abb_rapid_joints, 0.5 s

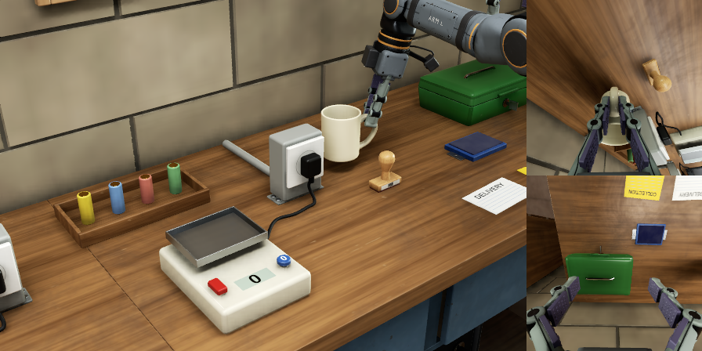R joints 56 0 60 0 -116 0, 642 -217 1140, 0 0 -100, 0 100 0, 106. L joints 50 -11 42 -20 -87 70, 665 158 991, 12 21 -97, -88 48 0, 14. Torso joints 874. Camera -239 1040 1538, 73 -49 -48, -57 -82 -2
T_ROB_R: MoveAbsJ [56.2,0.0,60.0,0.0,-116.1,0.0], vmax, fine, tool0;
T_ROB_R: g_MoveTo 106.0;
T_ROB_L: MoveAbsJ [50.2,-10.9,41.6,-19.7,-87.1,69.6], vmax, fine, tool0;
T_ROB_L: g_MoveTo 13.6;
Set_torso [874.4];

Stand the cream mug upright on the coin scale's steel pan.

T_ROB_R: MoveAbsJ [56.1,0.1,60.2,0.1,-116.1,0.0], vmax, fine, tool0;
T_ROB_L: MoveAbsJ [50.6,-11.3,42.2,-20.6,-88.4,69.5], vmax, fine, tool0;
T_ROB_L: g_MoveTo 0.0;
